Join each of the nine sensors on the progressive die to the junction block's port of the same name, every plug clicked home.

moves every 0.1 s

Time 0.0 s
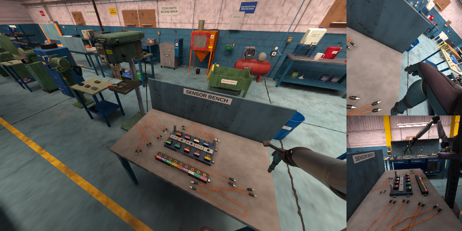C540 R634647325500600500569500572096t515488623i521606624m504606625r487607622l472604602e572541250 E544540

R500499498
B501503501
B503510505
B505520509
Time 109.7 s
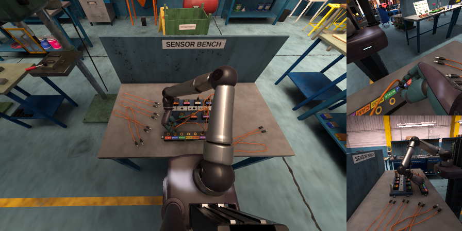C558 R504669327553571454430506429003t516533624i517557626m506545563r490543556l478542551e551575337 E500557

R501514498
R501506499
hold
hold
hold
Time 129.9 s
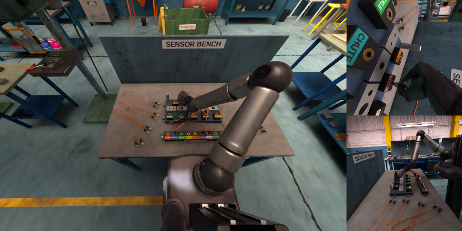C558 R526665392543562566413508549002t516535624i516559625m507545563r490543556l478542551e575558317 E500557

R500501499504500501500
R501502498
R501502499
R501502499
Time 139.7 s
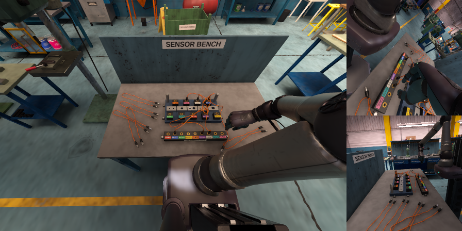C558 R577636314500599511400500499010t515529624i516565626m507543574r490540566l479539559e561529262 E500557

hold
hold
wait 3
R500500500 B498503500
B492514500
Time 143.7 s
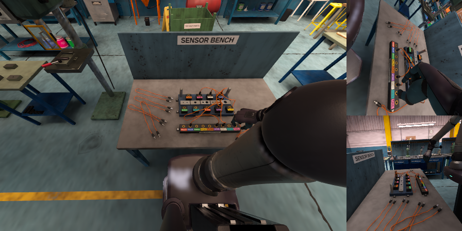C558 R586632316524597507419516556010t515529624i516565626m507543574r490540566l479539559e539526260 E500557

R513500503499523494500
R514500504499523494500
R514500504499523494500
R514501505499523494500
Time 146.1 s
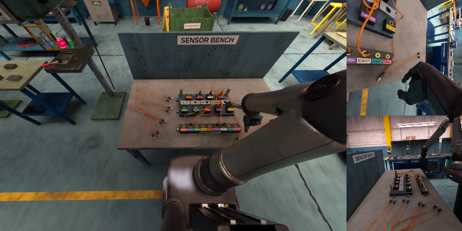C558 R608649320513585450566530569010t515529624i516565626m507543574r490540566l479539559e563530272 E500557

R504515500499524495500
R504514501499524495500
R504515500499524495500
R504515500498524495500
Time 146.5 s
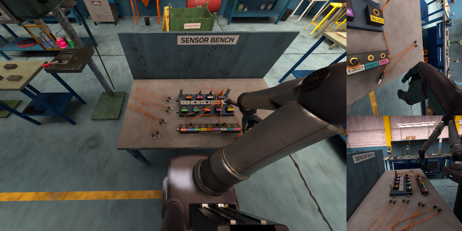C558 R609655321502584446586526544010t515529624i516565626m507543574r490540566l479539559e570534280 E500557

R503515500498524495500e520516525
R503514500498523494500
R503514500498523494500
R503514500497523494500
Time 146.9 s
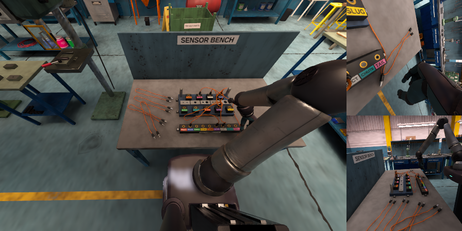C558 R610660321492583445596521518010t515529624i516565626m507543574r490540566l479539559e576539288 E500557

R503515499497524495500
R503515499496523495500
R503514499496523495500
R503514499496522495500e515522522
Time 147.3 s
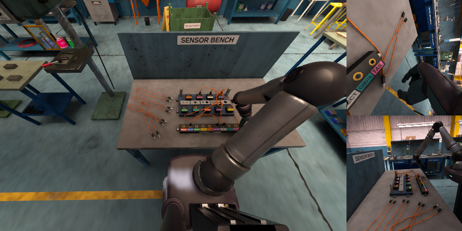C558 R610665321482582446598515490010t515529624i516565626m507543574r490540566l479539559e580546297 E500557

R503513499496521495500e515521520
R503513499495520495500e514521519
R503512499495519496500
R502511499496518496500
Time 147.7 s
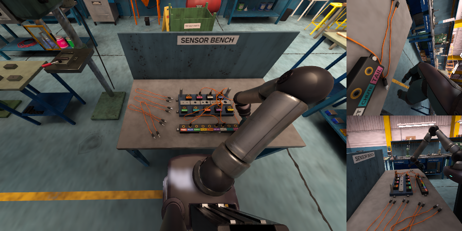C558 R611669321473580447594509466010t515529624i516565626m507543574r490540566l479539559e585553304 E500557

R502510499496517497500
R501509499496516497500
R502509499496515498500
R502509499496514498500
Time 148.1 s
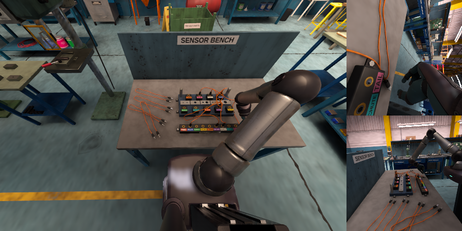C558 R611673321466579449586504448010t515529624i516565626m507543574r490540566l479539559e587559308 E500557

R502510499497512498500
R501512499497510498500
R501515499498507499500
R500517499e509516506
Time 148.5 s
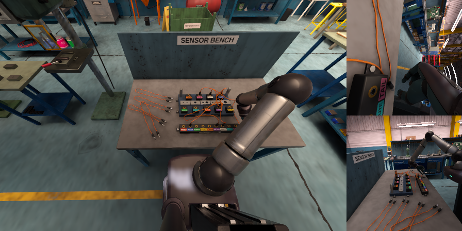C558 R612676321461578451579500439010t515529624i516565626m507543574r490540566l479539559e590565312 E500557

R500513499
hold
hold
hold
hold
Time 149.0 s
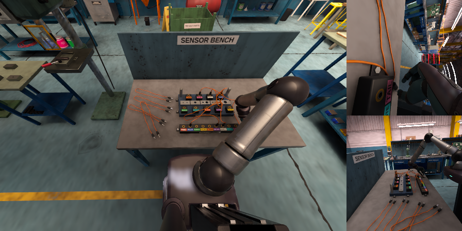C558 R612680321460578451578500437010t515529624i516565626m507543574r490540566l479539559e592567312 E500557

hold
hold
R499499499
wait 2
R498504497
R496509495
R495514494
R496516495
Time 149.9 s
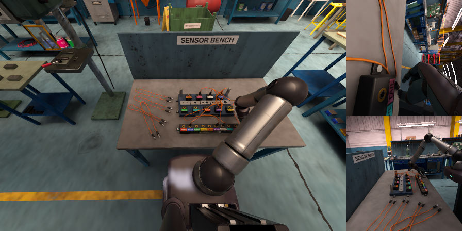C558 R611683320460578451578500437010t515529624i516565626m507543574r490540566l479539559e592568313 E500557

R497514496
R498510497
R498506498
hold
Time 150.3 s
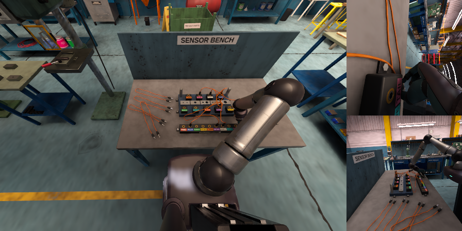C558 R610686319460578451578500437010t515529624i516565626m507543574r490540566l479539559e592571314 E500557

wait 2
Rt500504500i500495500
R500500499
Rt500504500i500494500
Rt500504500i501493499
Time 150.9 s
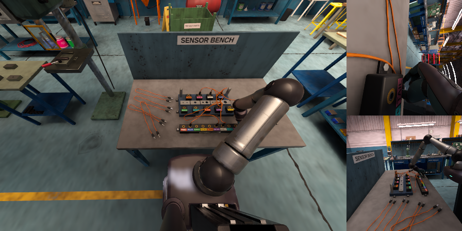C558 R610687319461578451578499437006t515532624i515562626m507543574r490540566l479539559e592571315 E500557

Rt500504500i501493499
Rt501500500i500496499
Rt501506498i502491497m500500499r500500499
Rt502513496i503485495m500500497r500500497l500500497
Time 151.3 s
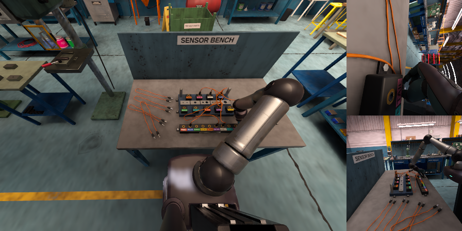C558 R611687319461578451578499437003t515533624i516559626m507543574r490540566l479539559e592571315 E500557

Rt502517494i503482493
Rm500500497r500500497
Rt502517494m500500497r500500497l501501498
Rt502515495i503484494m500500497l501501498
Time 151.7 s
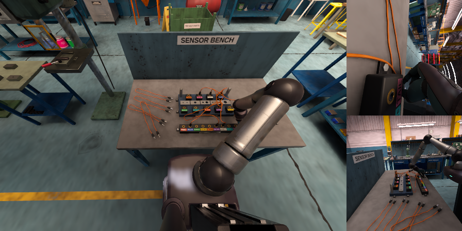C558 R611687319461578451578499437002t515534624i516559626m507544570r491540562l479540556e592571315 E500557

Rt502516494i503483493m500500497r500500497l500501498
Rm500500497r500500497l500500498
Ri503483494m500500497l500500498
Rm500500497r499501498l500500498
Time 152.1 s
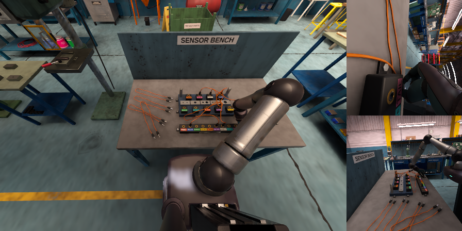C558 R611687319461578451578499437002t515534624i516558626m507544566r491540559l479540553e592571315 E500557

R499498499
R499495499m500501498r500501499l500501498
R499491499
R499487499t501511497i502488496m500501498r500501499l500501499
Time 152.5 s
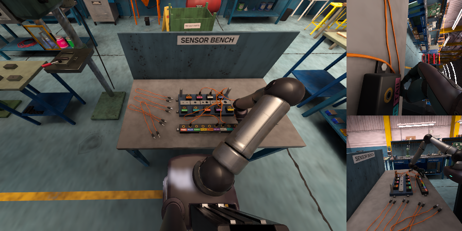C558 R610685319460578451578500437002t515534624i516558626m507545564r490541557l478541551e592570314 E500557

R499486499t501507498i501492497
R499486499r499501499e499491493
R500489499m500500501r500502500
R500493499i501492498r500501500l500500501
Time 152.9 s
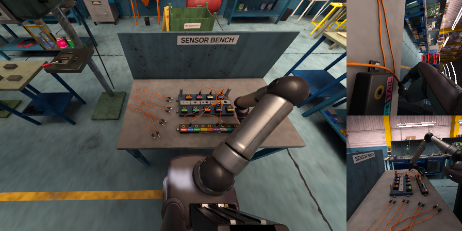C558 R610681319461578451578500437003t515534624i516559625m507545563r490542556l478542551e591567312 E500557

hold
hold
hold
R499491499501499500500
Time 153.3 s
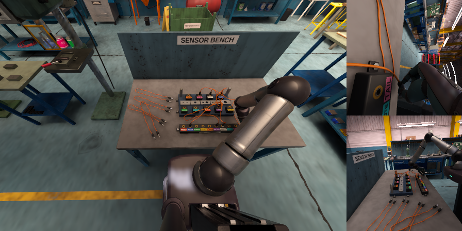C558 R610680319460578451578500437003t515534624i516559626m507545564r490543557l478542552e591566312 E500557

R499484499503498500500
R499481499506496500500
R499485499509495499500
R499488499512493499500
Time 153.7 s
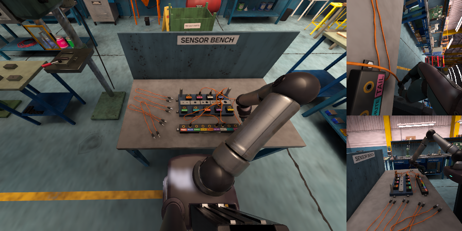C558 R610675319463581455580504441003t515534624i516559626m507545564r490543557l478542552e589560308 E500557

R499489499514492499500
R499488499516491500500
R499488498517491500500
R499487498518491500500e489472467
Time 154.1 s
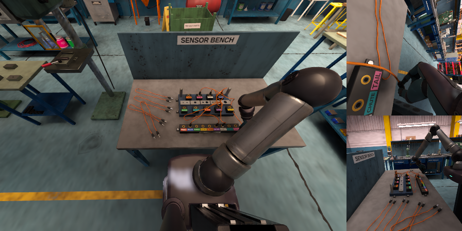C558 R610672320467589467586514451003t515534624i516559626m507545564r490543557l478542552e585551300 E500557

R500486498519490500500e488472464
R500485499520490501500
R500484499521489501500
R500484499521490501500
